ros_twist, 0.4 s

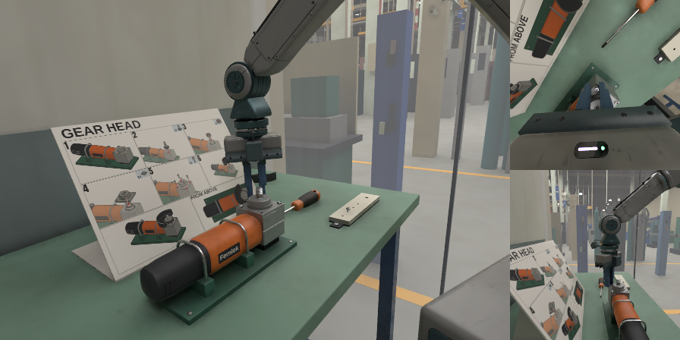R 524 232 103, -1 -2 -100, -42 -91 2, 14. Base. Camera -14 522 313, 85 -46 -25, -49 -87 -6

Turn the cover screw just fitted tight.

twist: {linear: {x: -0.006, y: -0.071, z: -0.005}, angular: {x: 0.01, y: 0.00, z: 0.00}}
gripper: {position: 0.012}
cmd_vel: {linear: {x: 0.001, y: 0.000}, angular: {z: 0.026}}
